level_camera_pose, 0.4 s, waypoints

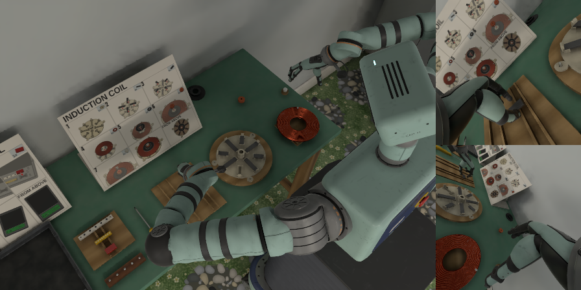R 296 995 887, 0 100 0, -96 0 26, 81, tips 13 -10 103, 20 89 104, 5 90 105. L -99 1169 602, 1 100 0, 67 -1 -74, 12, tips 13 -23 104, 13 -57 105, 5 -36 62. Base. Camera 1960, 0 84 53, 100 0 0
R574749472500600500404500526081t500500500i500500500m500500500 L475792400501600500567499426012t500500500i500500500m500500500 B500500500

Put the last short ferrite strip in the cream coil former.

R574749472500600500404500528081 L475794401501600500567500426008t500498499i500503500m500500497
